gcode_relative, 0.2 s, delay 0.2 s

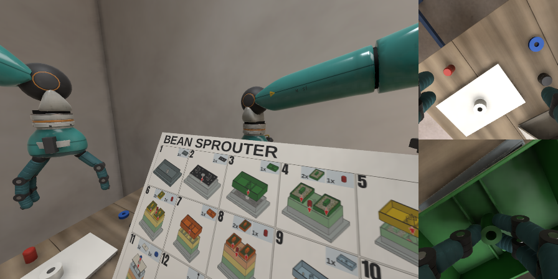R 580 -103 105, -1 -2 -100, -77 -64 3, 9, tips 0 -13 145, 12 12 146, -12 13 146. L 479 340 133, 1 0 -100, 50 -87 0, 113, tips 0 66 146, 12 -64 147, -12 -64 147. Base. Camera 201 4 313, 98 5 -20, 5 -100 0

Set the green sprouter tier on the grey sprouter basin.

T1 G91 G1 X0.8 Y-0.4 Z-4.5 A0.3 B0.5 C1.4 S0.0
T2 G91 G1 X0.0 Y0.0 Z0.0 A0.0 B0.0 C0.0 S113.1
